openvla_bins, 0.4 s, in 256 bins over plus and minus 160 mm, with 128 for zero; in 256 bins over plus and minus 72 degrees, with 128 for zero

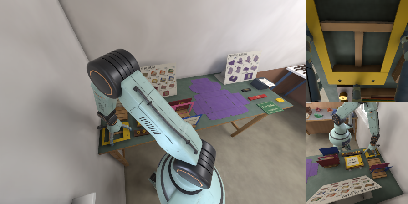R -252 221 745, 0 65 76, 26 -73 63, 142, tips 0 -89 142, 77 45 143, -75 43 143. Base. Head -43 50. Camera 731, 0 -65 -76

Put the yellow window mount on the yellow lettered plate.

129 114 113 128 124 124 255 128 128 128 129 127 128 127 128 128 128 128 128 128 128
